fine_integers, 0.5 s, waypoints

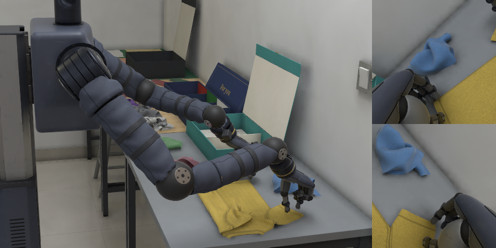R 653 -205 832, 0 0 -100, 95 31 0, 14, tips 15 26 125, 15 67 125, 6 44 75, -10 40 66, -22 39 60. L 593 39 833, 0 0 -100, -99 10 0, 24, tips 15 -27 124, 21 -66 125, 4 -66 125, -13 -67 121, -28 -69 110. Base. Camera -38 -1567 1556, 25 92 -31, 97 -25 2
65324,-20541,83187,18392,25459,30,1377,1521,2638,12468,1527,6674,12547,602,4357,7462,-983,3994,6593,-2152,3917,5956,59350,3896,83279,-21066,23300,95,2354,1472,-2750,12450,2110,-6597,12508,399,-6610,12549,-1268,-6690,12144,-2794,-6873,10955,0,0,0

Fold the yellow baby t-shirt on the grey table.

65405,-20714,81810,18395,25447,35,1362,1524,2625,12470,1481,6773,12553,595,4348,7462,-989,3997,6631,-2125,3915,6014,59230,3864,81645,-21100,23348,-13,2469,1485,-2735,12453,2112,-6603,12506,399,-6656,12555,-1266,-6696,12141,-2791,-6891,10956,0,-1,-1
